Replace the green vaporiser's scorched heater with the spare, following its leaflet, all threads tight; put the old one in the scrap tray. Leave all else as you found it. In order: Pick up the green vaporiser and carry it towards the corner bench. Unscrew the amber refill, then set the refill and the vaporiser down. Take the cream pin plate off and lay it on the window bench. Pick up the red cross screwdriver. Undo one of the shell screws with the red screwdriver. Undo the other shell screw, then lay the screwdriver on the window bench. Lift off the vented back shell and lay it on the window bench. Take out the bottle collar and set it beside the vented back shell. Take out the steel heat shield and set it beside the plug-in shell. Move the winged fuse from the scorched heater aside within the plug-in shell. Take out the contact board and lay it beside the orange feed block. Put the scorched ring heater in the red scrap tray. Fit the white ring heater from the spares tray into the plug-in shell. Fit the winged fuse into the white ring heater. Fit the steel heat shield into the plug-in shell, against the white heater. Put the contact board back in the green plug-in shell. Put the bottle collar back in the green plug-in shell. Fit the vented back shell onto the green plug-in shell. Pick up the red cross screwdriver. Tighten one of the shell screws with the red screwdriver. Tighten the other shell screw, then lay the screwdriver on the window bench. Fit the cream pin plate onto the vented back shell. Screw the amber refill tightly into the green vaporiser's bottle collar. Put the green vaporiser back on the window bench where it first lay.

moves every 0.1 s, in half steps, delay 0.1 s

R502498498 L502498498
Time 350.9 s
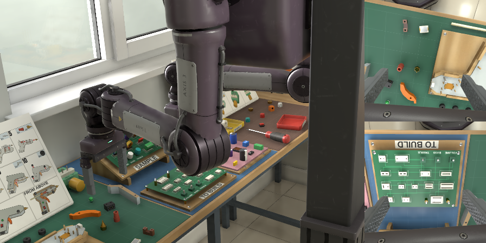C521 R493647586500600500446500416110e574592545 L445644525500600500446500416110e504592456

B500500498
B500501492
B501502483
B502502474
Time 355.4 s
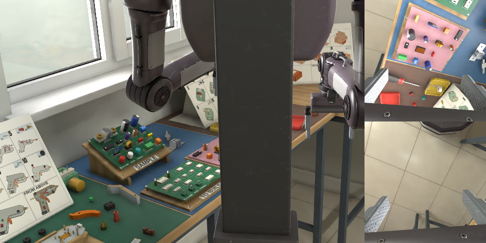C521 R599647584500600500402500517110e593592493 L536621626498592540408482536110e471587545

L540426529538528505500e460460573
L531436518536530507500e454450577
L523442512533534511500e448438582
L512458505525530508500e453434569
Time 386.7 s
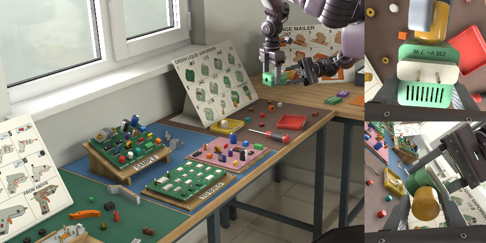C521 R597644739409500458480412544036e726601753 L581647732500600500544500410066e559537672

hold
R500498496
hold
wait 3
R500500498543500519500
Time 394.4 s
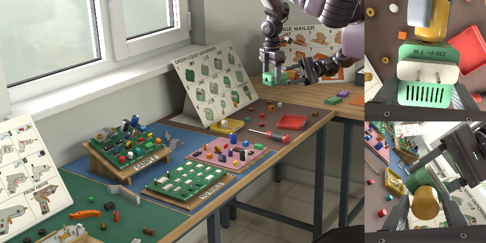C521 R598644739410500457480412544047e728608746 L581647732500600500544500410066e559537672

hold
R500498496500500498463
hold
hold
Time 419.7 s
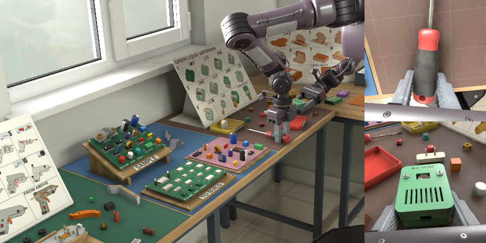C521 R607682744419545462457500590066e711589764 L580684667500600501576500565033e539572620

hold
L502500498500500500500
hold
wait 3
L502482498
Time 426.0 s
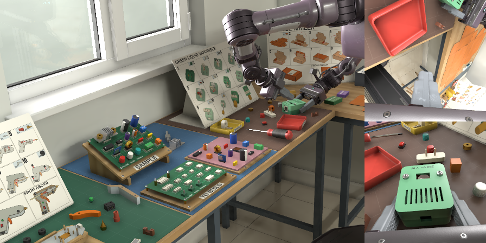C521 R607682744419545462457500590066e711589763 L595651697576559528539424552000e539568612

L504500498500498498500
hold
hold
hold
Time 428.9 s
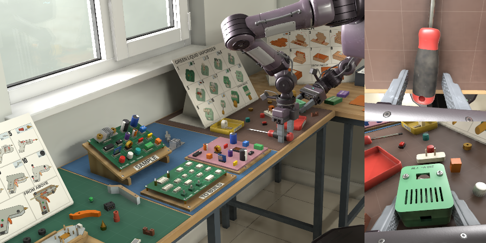C521 R607682744419545462457500590066e711589763 L584685670500600499568500573050e539574627

L500498498502500500460
hold
L502500498500500500463
L502500500
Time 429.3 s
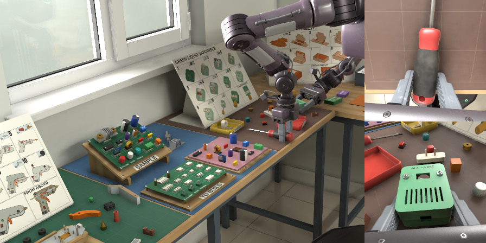C521 R607682744419545462457500590066e711589763 L584685670500600500568500573033e539574626

hold
hold
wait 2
L498482502
L494466506
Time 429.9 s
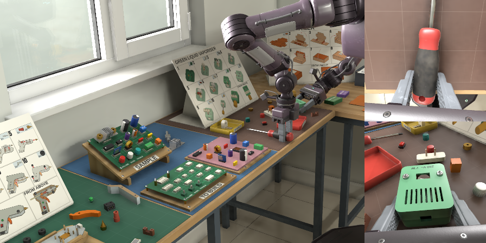C521 R607682744419545462457500590066e711589763 L584684670500600500568500573033e539574626

L494466506
L496474502
L498484500
hold
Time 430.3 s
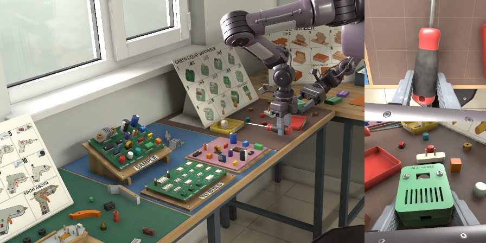C521 R607682744419545462457500590066e711589763 L582678671500600500568500573033e538571624

hold
hold
L487490513
L474480528e497482512
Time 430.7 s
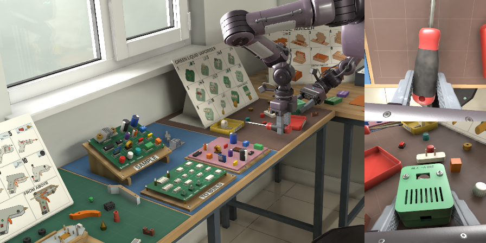C521 R607682744419545462457500590066e711589763 L581677673500600500568500573033e538570624

L469472542e496478520
L474466550502500496500e500480520
L495456542507500481500
L516446529515500461500
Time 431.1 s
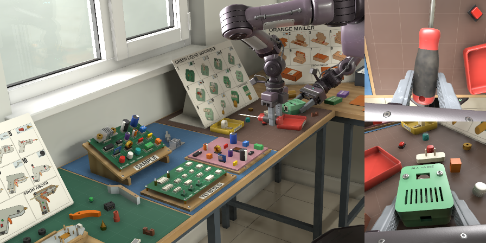C521 R607682744419545462457500590066e710589763 L576670682507600502568494573033e538565625

L531446536520498447500
L540450553522500442500
L545454564523500440500
L545454568523500440500
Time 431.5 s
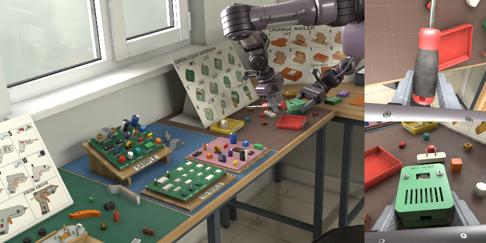C521 R607682744419545462457500590066e710589763 L584659693547586517557455569033e538566615

L545452568523500440500
L545452564523500440500
L545452562523498438500
L542450561521496437500
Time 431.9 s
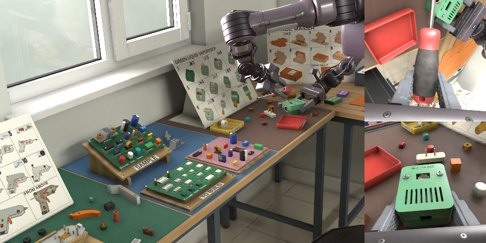C521 R607682744419545462457500590066e711589763 L594648708581552529528424559033e539572619

L538452559507494438500
L536454557489490437500
L536456557462486441500
L534460559442488447500
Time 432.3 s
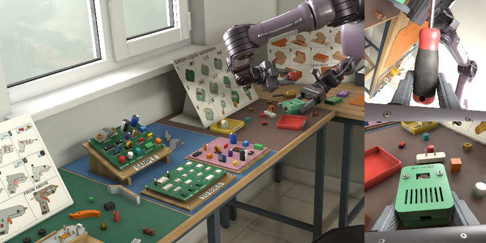C521 R607682744419545462457500590066e711589763 L601638722593513533487427567033e542585627

L536460561429490459500
L536462561422492468500e515526545
L530466554430494475500
L525474544443496480500
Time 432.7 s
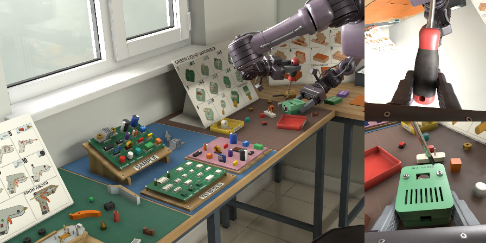C521 R607682744419545462457500590066e711589763 L609630735594506534468479592033e546592635

L518488527463498485500
L509498515479498492500
L504500504490498497500
hold
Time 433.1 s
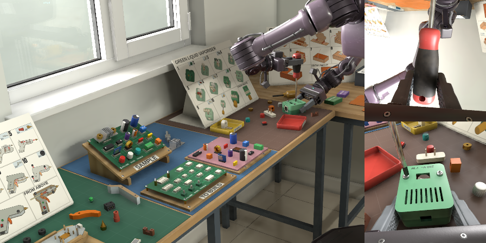C521 R607682744419545462457500590066e711589763 L611629740594506534466500594033e548594639

hold
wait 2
L494504494
L491508489
L491508489
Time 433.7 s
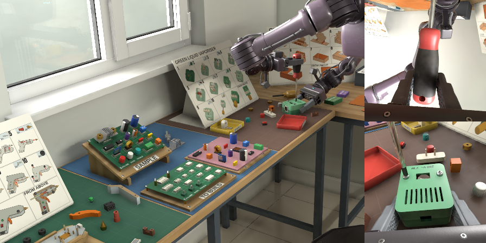C521 R607682744419545462457500590066e711589763 L611629739594506534466500594033e548595639

L493508491
L496508494
L500508496
L502506498
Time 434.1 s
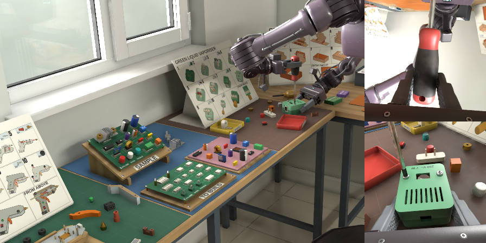C521 R607682744419545462457500591066e711589763 L609631738594506534466500594033e547595638

hold
hold
L500508498495500514506
L500510498490500527500
L498512496485500541500
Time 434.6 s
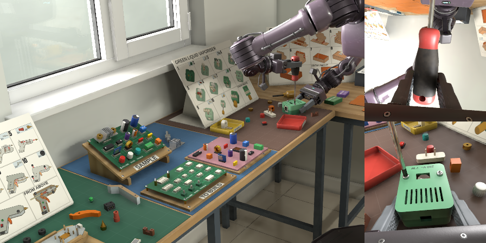C521 R607682744419545462458500591066e711589763 L609631738593512534466500594033e547594639

L498514494480500551500
L497514492478500554500
L496514494478500552500
L496514494478500552500
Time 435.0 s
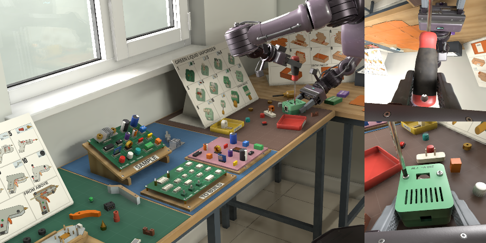C521 R607682744419545462458500591066e711589763 L609633738580553529466500594032e543581643

L494514494480500553500
L494514494482500553500
L492514493480500555500e519442572
L490514493480500555500e526440576
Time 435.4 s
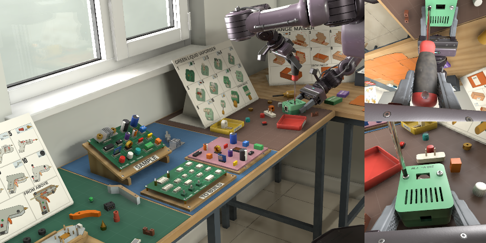C521 R607682744419545462458500591066e710589763 L607635738553582519466500594032e545570655

L492512493480500555500e540444583
L493512491480500555500e550432586
L490512493482500553500e564418585
L489510491484500547500e565434571
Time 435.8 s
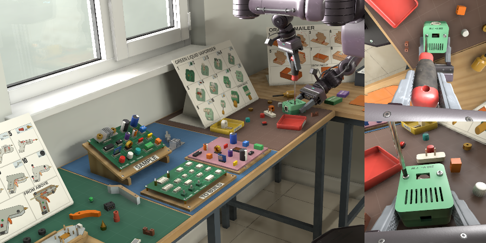C521 R607682744419545462457500590066e711589763 L606637737518598506466500594032e554554672

L490508493487500535506e562448557
L494506496493500519500
L496504496497500508500
hold
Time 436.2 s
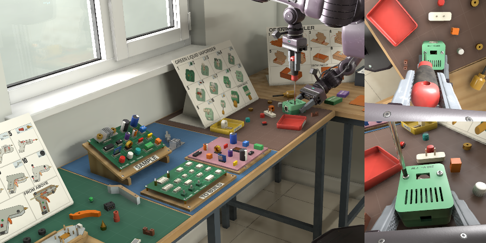C521 R607682744419545462457500590066e711589763 L605637737501600500466501594032e563547679

hold
hold
L500504496
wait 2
L500496496500500502490
L500490496500508502500e506480500
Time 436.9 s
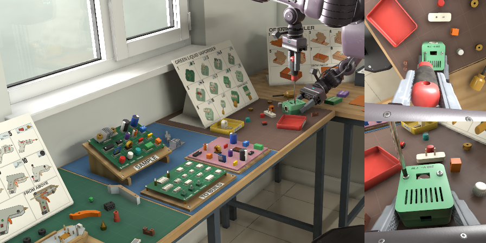C521 R607682744419545462457500590066e711589763 L605637737501600500465500594032e563547679

L500488498500546500500e508474501
L500490498500586500500e512474503
L502494500500602500500e516472505
R502504498 L500494500500604500500
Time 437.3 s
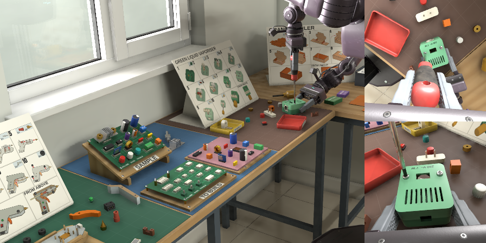C521 R607682744419544462457501590066e711589763 L605636737501600500519500598032e565541679

L500494500502606500500
L502494500502606500500
L502494500500606502500e524468506
L502494500500606500500
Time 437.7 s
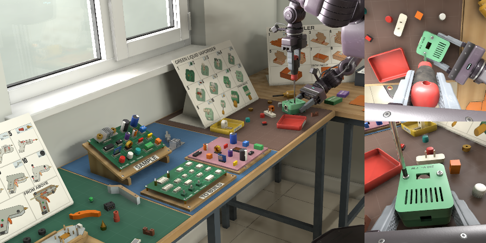C521 R607682744419544462458501591066e711589763 L605636738501600500584499554032e568535680

L502494498502606500500
L504494496502608500500e526466502
L502494496502606502500
L504494496502606502500
